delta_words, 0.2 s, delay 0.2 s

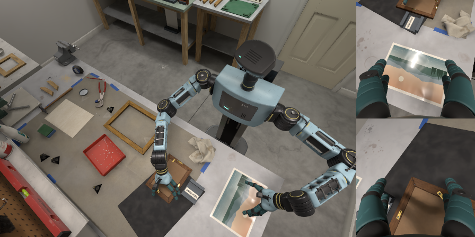R -119 992 123, 8 76 -64, -95 25 18, 112, tips 18 -66 131, 19 66 131, -19 66 131, -19 -66 131. L 278 896 86, -55 82 15, 26 -1 96, 112, tips 19 66 131, 19 -66 131, -19 -66 131, -19 66 131. Base. Camera 1047, -5 86 50, 100 6 0

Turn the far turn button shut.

R right 13 down 1 away 3 tipaway 0t500500500i500500501m500499500r500500500 L right 0 tipaway 0t500500500i500499501m500500500r500500500 B500500500
